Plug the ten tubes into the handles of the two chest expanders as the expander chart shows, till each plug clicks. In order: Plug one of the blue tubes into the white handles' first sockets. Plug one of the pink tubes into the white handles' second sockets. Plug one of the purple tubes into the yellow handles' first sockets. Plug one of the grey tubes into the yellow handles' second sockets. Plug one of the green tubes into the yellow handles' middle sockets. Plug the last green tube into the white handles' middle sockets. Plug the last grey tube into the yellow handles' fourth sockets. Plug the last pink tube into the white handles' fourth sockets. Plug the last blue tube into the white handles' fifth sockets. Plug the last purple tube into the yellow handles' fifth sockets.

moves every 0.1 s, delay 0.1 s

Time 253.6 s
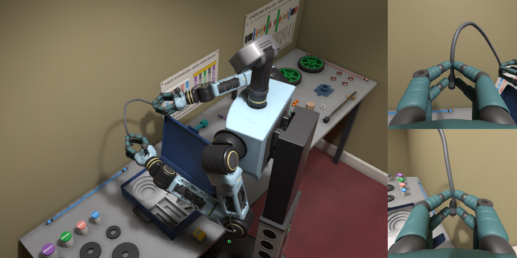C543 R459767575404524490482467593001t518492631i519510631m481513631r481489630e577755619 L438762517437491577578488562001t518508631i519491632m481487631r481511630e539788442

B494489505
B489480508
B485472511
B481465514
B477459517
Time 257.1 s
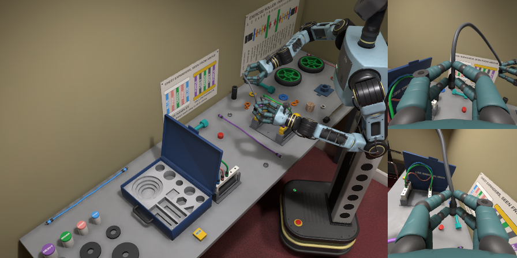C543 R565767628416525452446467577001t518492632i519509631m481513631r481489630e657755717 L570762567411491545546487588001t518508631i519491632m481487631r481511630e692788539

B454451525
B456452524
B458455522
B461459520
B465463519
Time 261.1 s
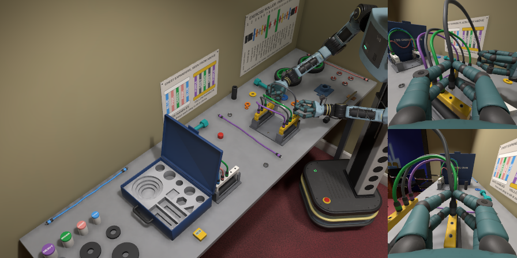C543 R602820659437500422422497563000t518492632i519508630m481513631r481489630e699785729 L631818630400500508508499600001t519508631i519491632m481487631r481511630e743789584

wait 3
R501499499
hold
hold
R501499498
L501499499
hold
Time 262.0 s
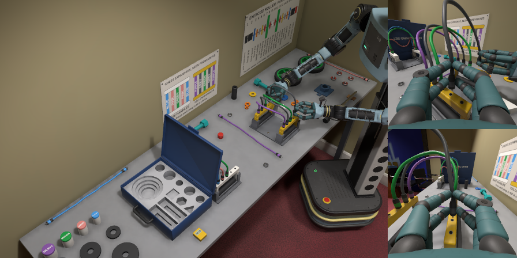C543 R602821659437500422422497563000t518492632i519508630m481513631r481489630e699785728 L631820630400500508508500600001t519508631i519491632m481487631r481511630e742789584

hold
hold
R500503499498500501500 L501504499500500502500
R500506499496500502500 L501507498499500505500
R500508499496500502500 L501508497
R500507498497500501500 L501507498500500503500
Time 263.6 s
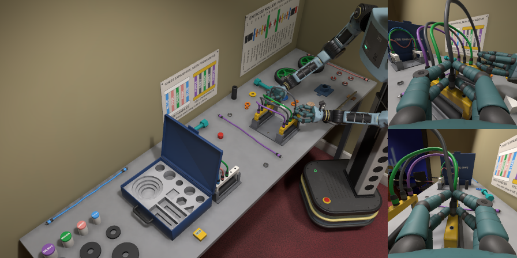C543 R602826658437495422422499563000t518492632i519508630m481513631r481489630e697786722 L631825629400495507507500600000t519508631i519491632m481487631r481511630e738791583

R501507500 L501507499500500498500
R501509500502500498500 L501509499
R501509500 L501510499
R501509500
hold
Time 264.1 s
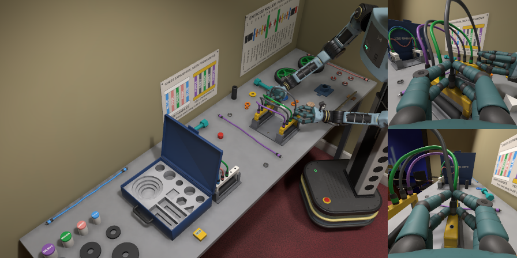C543 R602827658437496422422499563000t518492632i519509630m481513631r481490630e696786722 L632826629400495507507500600000t519508631i519491632m481487631r481511630e737791583

hold
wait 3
R501504500
Ri500465474 L501504499t500474483i500538471m500537475r500464475
R501502500500500500500t501519488i500474483m500471483r500527484 L501503499t500482489i500529481m500529483r500472483
R501501500t501502496i500494495m500490495r500507495 L501501499500500500500t500499496i500508494m500510495r500492495
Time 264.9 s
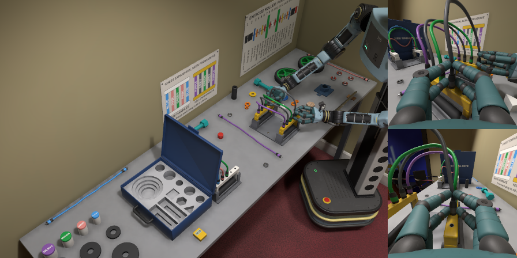C543 R602827658437497422422499563001t518492632i519509630m481513631r481490630e696786722 L631826629400495507507500600000t519508631i519491632m481487631r481511630e737791583

R501500500t501490499i500509500m500505500r500492500 Lt500511500i500491499m500495500r500507500
Rt501488500i500512501m500507500r500490501 Lt500512501i500488500m500492501r500509501
R501499500t500488501i500513502m500507501r500491501 L502500500t500512502i500487501m500492501r500509501
R503498502t500495501i500507501r500495501 L504498500t500505501i500493501r500505501
R508497506t500500501i500502500m500501500r500499500 L511497499t500501500i500498500m500498500r500501500
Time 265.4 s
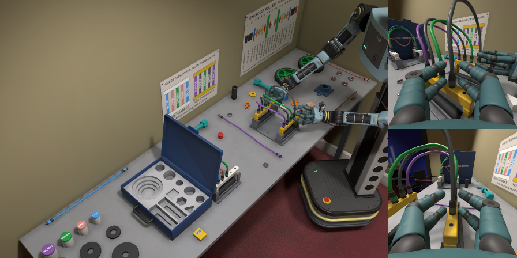C543 R602828658437497422422499563022t519480631i519518631m481519631r481481631e696787722 L631827629400495507507500600022t519520631i519481631m481481631r481519631e737791583

R513496512t500495500i500506500m500507500r500493500 L518496498t500504500i500496500m500495500r500505500
R518495519501500500500t500483500i500517500m500518500r500483500 L526493497i500496500
R520495522502501499500 L530488497499501501500r500504500
R519496521506504498500 L528480496498502502500
R516498517509506497500 L523473495498503503500
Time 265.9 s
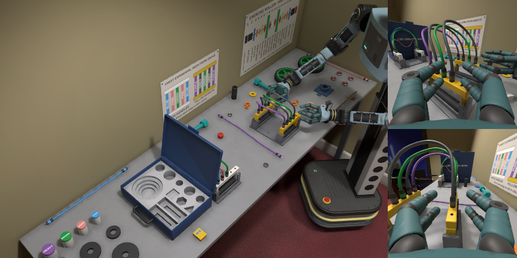C543 R608826666436499423423498564055t519464631i519535631m481535631r481466631e702785729 L641823628400496508508501600033t519525632i519476631m481475631r481525631e744789580

R512500511513509496500m500502500 L514466494497504504500
R508501506515510495500 L508461493497504505500
R506502503517512495500r500499500 L504457493497505506500
R505503503518512495500 L503456493497505506500
R505503503518512494500 L503456494496505506500
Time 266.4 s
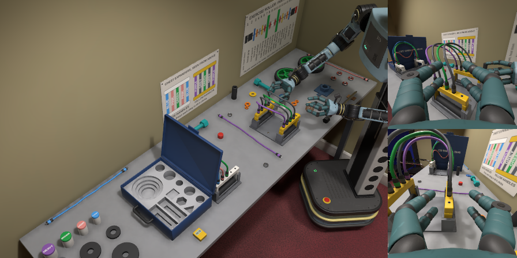C543 R612827670427519435432488573060t519462631i519538631m481538631r481463631e712782737 L646807626402491515514506599034t519525632i519475631m481475631r481525631e753784573

R505502503518512494500 L503456494496505506500
R505502503518512494500 L503456494496506506500
R504502503518512494500e500499501 L503457493497506506500
R504503503517511495500e498501499 L503460494497505505500
R504503502515510495500e497502497 L502464495497504505500
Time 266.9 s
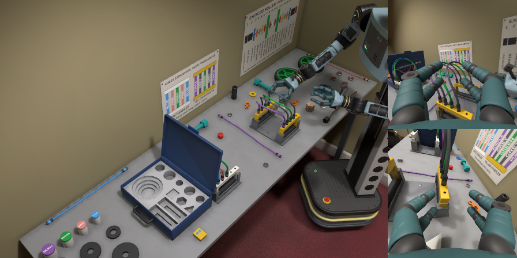C543 R613829672419541457445472578060t519462631i519538631m481538631r481462631e715781739 L647788624404485524522513597034t519525632i519475631m481475631r481525631e758780566

R503502502511508496500e497503496 L502473496498503504500
R502501501507506497500 L501481497499502503500
L501490498
L501496499500501501500
R501500500501500500500
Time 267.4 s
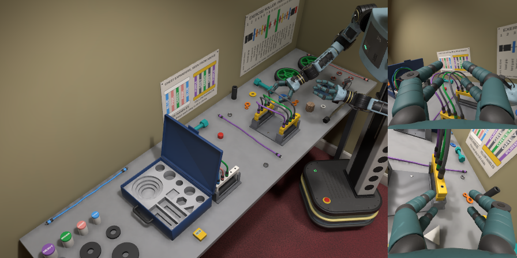C543 R614830673418549471451464579060t519462631i519538631m481538631r481462631e715782738 L648778623406482528525516595034t519525632i519475631m481475631r481525631e760777563

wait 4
R500500500
hold
R500500500
R500500500
hold
hold
hold
B500501496
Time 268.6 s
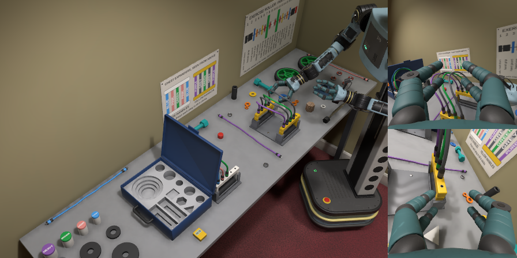C543 R614830673418549472451464579060t519462631i519538631m481538631r481462631e714782738 L648778623406481528525516595034t519525632i519475631m481475631r481525631e760777562

B500502489
B500504481
B500505473
B499506466
B499508459
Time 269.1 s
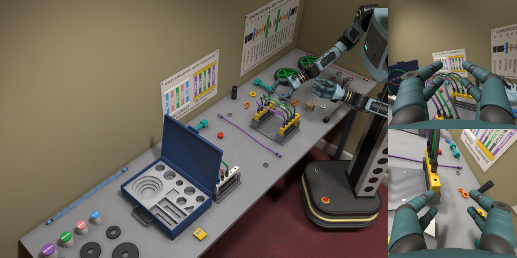C543 R616830680416549477456464582060t519462631i519538631m481538631r481462631e720782737 L647778627408481535532516593034t519525632i519475631m481475631r481525631e756777560

R501500500 L501499500 B500509452
B500510445
B500511440
B499513435
B499514430
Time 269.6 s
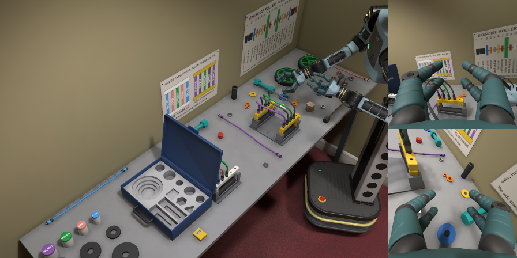C543 R626830698413549495474464589060t519462631i519538631m481538631r481462631e738782734 L645778640417481552550516585034t519525632i519475631m481475631r481525631e740777553

B500514426
B500514423
B500515421
B500516419
B500516417
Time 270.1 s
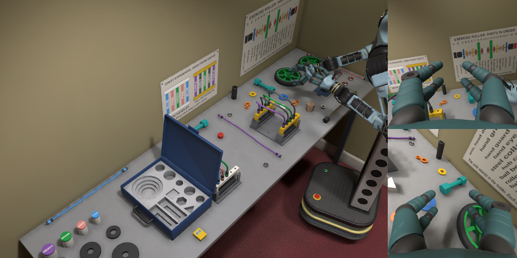C543 R647830719415549520500464593060t519462631i519538631m481538631r481462631e764782722 L648778659435481574572516567034t519525632i519475631m481475631r481525631e714777547

B500515417
B500515418
B500515420
B499515422
B499515424
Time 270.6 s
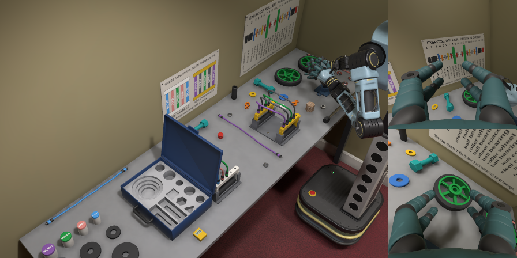C543 R675830735426549545529464588060t519462631i519538631m481538631r481462631e786782701 L657778677461481590589516542034t519525632i519475631m481475631r481525631e685777551

B500514427
B500513432
B500512437
B500511442
B500510448
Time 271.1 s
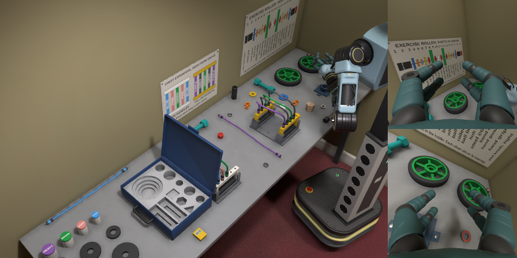C543 R700830741440549563551464578060t519462631i519538631m481538631r481462631e800782678 L668778689486481597597516517034t519525632i519475631m481475631r481525631e662777560

B499508455
B499507462
B500506469
B500505476
B500503484
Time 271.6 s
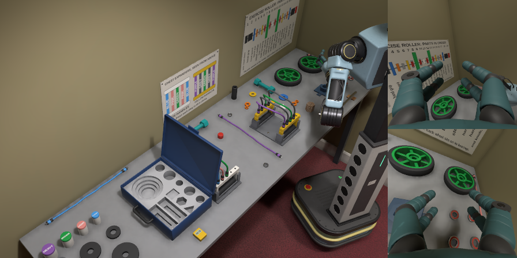C543 R716830741450549571562464569060t519462631i519538631m481538631r481462631e805782663 L676778694501481598599516502034t519525632i519475631m481475631r481525631e650777569

B500501492
hold
hold
hold
hold
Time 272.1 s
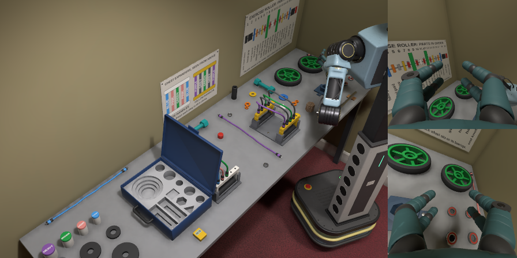C543 R718830741452549572564464568060t519462631i519538631m481538631r481462631e806782660 L678778695503481598599516500034t519525632i519475631m481475631r481525631e648777571

R502500500499501499500t500493500i500508500m500507500r500492500 L498500499
R505500500496501498500t500487500i500514500m500513500r500486500 L497500500500501500500
R511501502493503496500 L495499500501502500500
R516502504490504495500 L493499501501503501500
R521502505487505493500 L491499501501504501500
R524503505484506491500 L489499501501505501500
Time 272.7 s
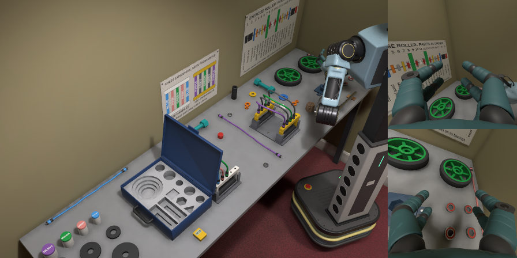C543 R721831742456556570565466568084t519450631i519550631m481550631r481450631e808780663 L676778695505481598599517498034t519525632i519475631m481475631r481525631e645777572

R526503505482507490500 L488499501501505500500
R526503505482507490500 L488499501501505500500
R527504505482506490500e506486523 L489498501501504501500
R528505505482506491500m500501500 L489498501501504501500
R530506505481505491500 L492499501501503501500
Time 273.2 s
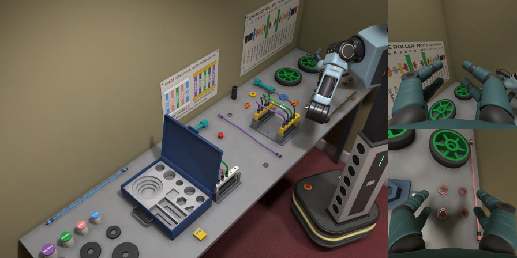C543 R733833744471577556567474570086t519449631i519551631m481551631r481449631e812774673 L671778696513479597598518491034t519525632i519475631m481475631r481525631e634775574

R531507504481505491500 L494499500501503500500
R533508503480503492500
R533509502480502493500 L498500499
R535510501480502493500
R535511501480502493500
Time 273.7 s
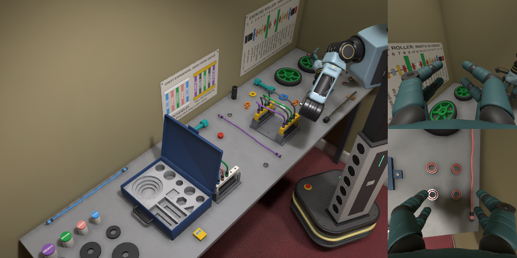C543 R745836745484592536569484571086t519449631i519551631m481551631r481449631e813769680 L669777697517479596598518487034t519525632i519475631m481475631r481525631e629773576

R532510501481502493500
R527509501483501494500
R520506500488501495500
R513504500492501497500
R507501499
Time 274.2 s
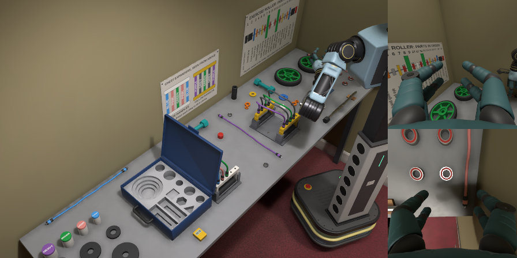C543 R761842746495600507569498572086t519449631i519551631m481551631r481449631e810768685 L669778697517479596598518487034t519525632i519475631m481475631r481525631e629773576

R503500499
hold
L500499499
hold
R499501499
R499506499500500499500
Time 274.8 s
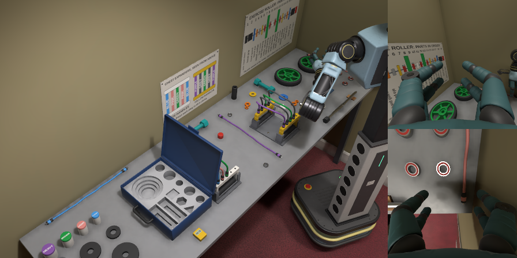C543 R762842746497600503570500572086t519449631i519551631m481551631r481449631e810768686 L669777697517479596598518487034t519525632i519475631m481475631r481525631e629773576

R499513499499500499500
R499522500499500499500
R499529500499500499500
R499529499
R499523499
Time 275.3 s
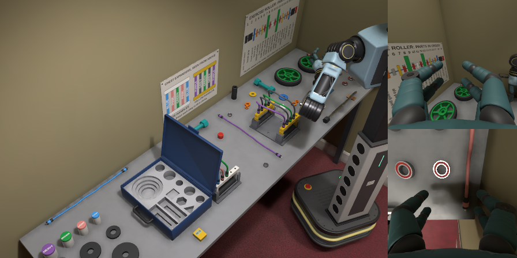C543 R762849746498600502570500572086t519449631i519551631m481551631r481449631e806770686 L669777697517479596598518487034t519525632i519475631m481475631r481525631e629773576

R500514499
R500507499
hold
hold
hold
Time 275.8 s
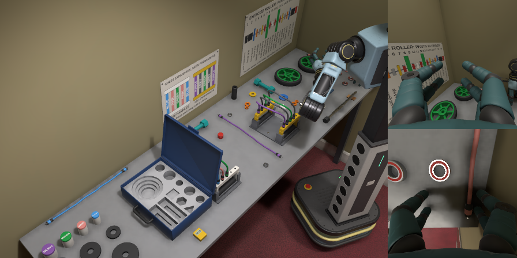C543 R762856746498600502570500572086t519449631i519551631m481551631r481449631e803773686 L669777697517479596598518487034t519525632i519475631m481475631r481525631e629773576

Rt500511500i500488500m500489500r500512500
hold
Rt500511500i500488500m500489500r500512500
Rt500511500i500488500m500489500r500512500
Rt500511500i500488500m500489500r500512500
Rt500512500i500488500m500488500r500512500
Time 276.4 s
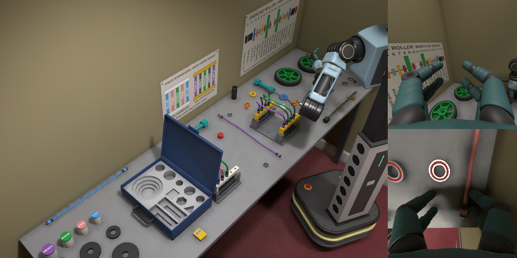C543 R762856746498600502570500572059t519463632i519538631m481539632r481462631e803773686 L669777697517479596598518487034t519525632i519475631m481475631r481525631e629773576

Rt500512500i500488500m500488500r500512500
Rt500511500i500488500m500487500r500512500
Rt500506500i500495500m500494500r500505500
Rt500504500i500495500m500493500r500505500
Rt500504499i500495499m500495499r500505499
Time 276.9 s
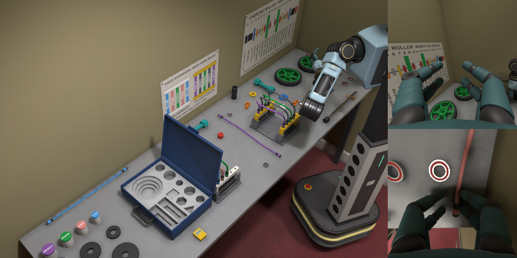C543 R762856746498600502570500572025t519480632i519522631m481523632r481478631e803773686 L669777697517479596598518487034t519525632i519475631m481475631r481525631e629773576

Rt500508498i500489497m500489497r500511497
Rt500500499i500499500m500498500r500501500
hold
R500501499t500496501m500503501
R500503499
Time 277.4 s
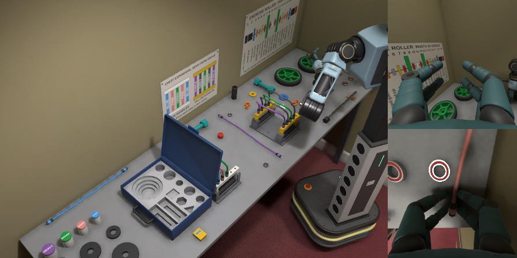C543 R762856746498600502570500572019t519482630i519517631m481517631r481483631e803773686 L669777697517479596598518487034t519525632i519475631m481475631r481525631e629773576

R500503499t500504501i500495500m500495500r500504500
Ri500495500
Rt500505500i500495500
Rt500506500i500495500m500494500r500505500
Rt500506500i500495500
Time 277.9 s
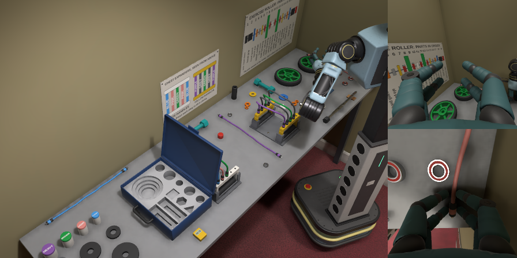C543 R762856746499600502570499572011t519487631i519514631m481516631r481486631e803773686 L669777697517478596598518487034t519525632i519475631m481475631r481525631e629773576

Rt500506500i500495500m500494500r500499500
Rt500506500i500494500m500499500r500499500
Rt500507499i500493499m500499499
Rt500504498i500496498m500496498r500502499
Rt500513493i500480491m500481492r500517493
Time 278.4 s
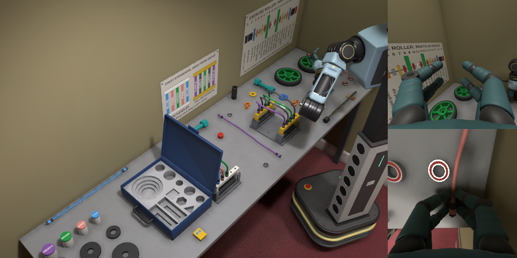C543 R762856746499600502570499572005t519491633i519512633m481515632r481486631e803773686 L669777697517478596598518487034t519525632i519475631m481475631r481525631e629773576

Rt500523487i500467480m500468483r500531483
Rt500529481i500459470m500461473r500538474
hold
Ri500460471m500462474
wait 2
R499498500501500501500
R498491500502501502500
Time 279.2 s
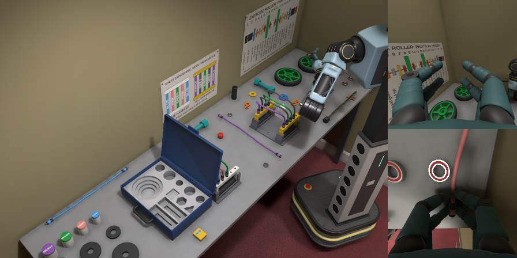C543 R762856746498600502570500572003t518492632i519511632m481512631r481488630e803773686 L669777697517478596598518487034t519525632i519475631m481475631r481525631e629773576

R496480502505501504500
R495469503507502506500e521487495
R493459504509502509500
R491453506509502510500
R487451509508501509500
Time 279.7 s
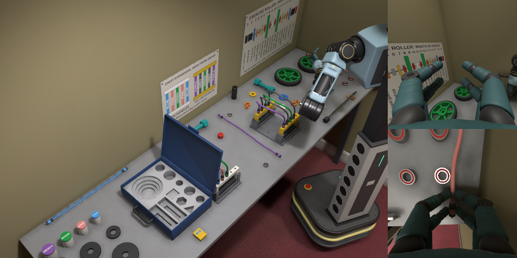C543 R760847748491599510571499570003t518492632i519511632m481512631r481488631e809769684 L669777697517478596598518487034t519525632i519475631m481475631r481525631e629773576

R484449513507500507500
R479449517505498505500
R475448520503497503500
R472448523501495501500
R471448524501495500500
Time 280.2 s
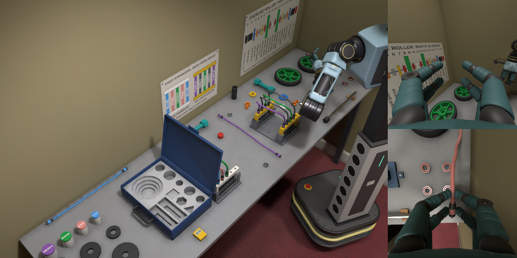C543 R752825754481596519571499571003t518492632i519511632m481512631r481488631e813764686 L669777697517478596598518487034t519525632i519475631m481475631r481525631e629773576

R470448524501494500500
R470447524501494500500
R471448524501494500500
R471450524501495500500
R472454523502495500500
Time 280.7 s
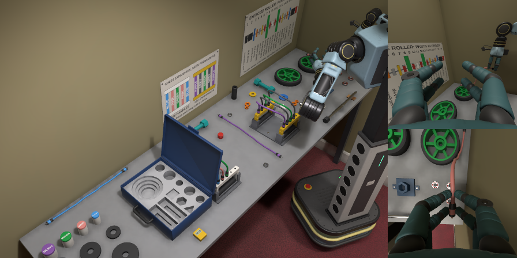C543 R739802765480596519564499577003t519492632i519511632m481512631r481488631e801762699 L669777697516479596598518487034t519525632i519475631m481475631r481525631e629773576

R473458522502495499500
R475463520502495498500
R476467519502495498500
R476469518503495497500
R477470518503496497500
